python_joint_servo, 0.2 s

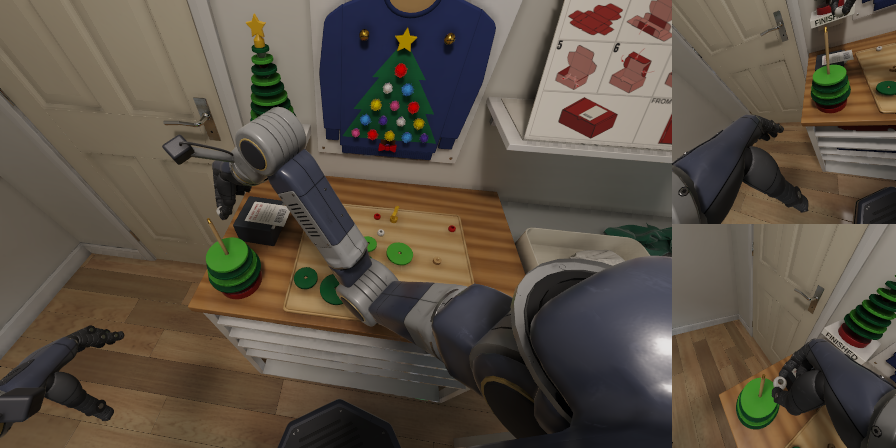R joints -13 48 -13 97 15 -101 37, 522 39 271, -4 39 -92, 100 9 0, 7, tips 16 31 124, 16 62 125, 6 45 64, -10 42 57, -22 42 52. L joints -63 -45 90 134 61 -81 14, 332 272 167, 0 -26 -97, -100 0 0, 96, tips 15 12 123, 21 -106 124, 4 -106 125, -13 -107 122, -28 -104 102. Torso joints 619. Base. Head -22 50. Camera 104 -27 656, 59 -24 -77, -37 -93 0
right.servo_j([-0.229, 0.838, -0.232, 1.698, 0.258, -1.755, 0.650])
right.gripper.move(0.007)
right.move_thumb(0.016, 0.031, 0.124)
right.move_index(0.016, 0.062, 0.125)
right.move_middle(0.006, 0.045, 0.064)
right.move_ring(-0.010, 0.042, 0.057)
right.move_little(-0.022, 0.042, 0.052)
left.servo_j([-1.098, -0.778, 1.563, 2.345, 1.067, -1.410, 0.241])
left.gripper.move(0.096)
left.move_thumb(0.015, 0.012, 0.123)
left.move_index(0.021, -0.106, 0.124)
left.move_middle(0.004, -0.106, 0.125)
left.move_ring(-0.013, -0.107, 0.122)
left.move_little(-0.028, -0.104, 0.102)
torso.move(0.619)
base.move(0.000, 0.000, 0.000)
head.move(-0.384, 0.872)

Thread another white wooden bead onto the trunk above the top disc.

right.servo_j([-0.228, 0.837, -0.232, 1.699, 0.257, -1.755, 0.650])
right.gripper.move(0.000)
right.move_thumb(0.016, 0.037, 0.122)
right.move_index(0.017, 0.055, 0.123)
right.move_ring(-0.011, 0.043, 0.057)
